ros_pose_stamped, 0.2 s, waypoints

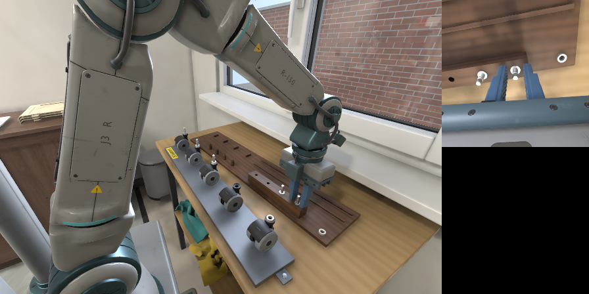R 492 0 55, 0 0 -100, 6 -100 0, 23. Camera 161 -264 407, 37 80 -47, 90 -43 -3
pose: {position: {x: 0.4917, y: 0.0003, z: 0.0549}, orientation: {x: 1.000, y: 0.031, z: -0.002, w: 0.002}}
gripper: {position: 0.0227}

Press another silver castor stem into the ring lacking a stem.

pose: {position: {x: 0.4911, y: 0.0001, z: 0.0531}, orientation: {x: 1.000, y: 0.030, z: -0.001, w: 0.002}}
